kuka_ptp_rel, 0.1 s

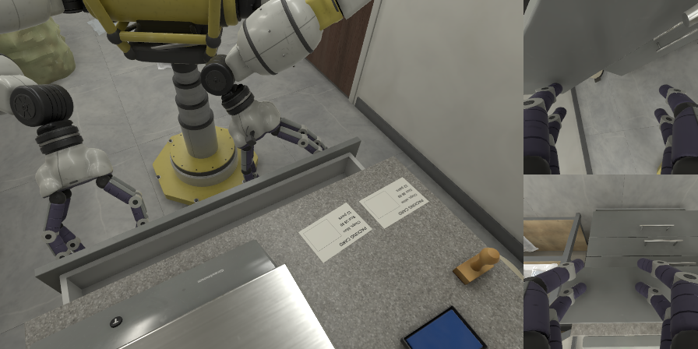R joints 105 23 -101 100 -113 54 145, 854 37 745, 56 36 -75, -54 84 0, 113, tips 29 -69 235, 29 70 234, -29 69 234, -29 -70 235. L joints -48 142 45 135 -98 90 2, 554 451 690, 25 57 -79, 17 -82 -54, 202, tips 29 117 235, 29 -117 234, -29 -117 235, -29 117 234. Torso joints 346. Camera 1162 428 1439, -61 -6 -79, -8 100 -1

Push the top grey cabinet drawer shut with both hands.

R: PTP_REL {A1 -0.54, A2 -1.20, A3 0.25, A4 -2.40, A5 0.65, A6 -0.32, A7 -1.37}
R: GRIP(113.8)
L: PTP_REL {A1 -0.04, A2 -0.41, A3 -0.63, A4 -1.41, A5 -0.60, A6 -0.54, A7 -1.65}
